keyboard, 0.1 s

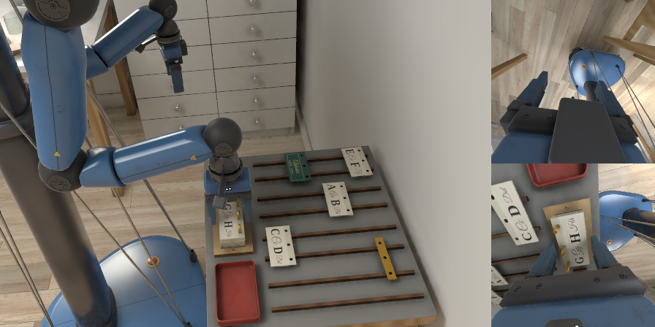R -76 826 762, -1 100 0, -100 0 -7, 66. L -249 789 1281, 0 100 0, 29 0 -96, 94. Base. Camera 880, -3 66 75, 100 5 0

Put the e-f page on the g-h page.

R> d9 r9 w7
